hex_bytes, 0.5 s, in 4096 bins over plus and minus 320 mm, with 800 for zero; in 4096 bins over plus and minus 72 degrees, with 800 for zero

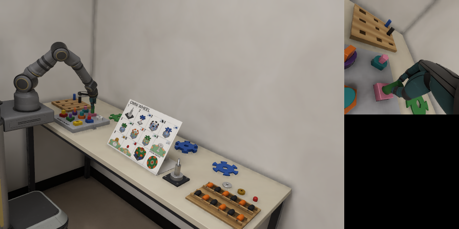R -465 702 1953, 2 100 6, -2 -6 100, 3, tips 15 27 105, 15 48 106, 5 38 53. Base. Camera 1597, 4 33 94, 99 -13 0

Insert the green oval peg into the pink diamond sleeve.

800801828800800800FFF800800800800800800800800800800800800
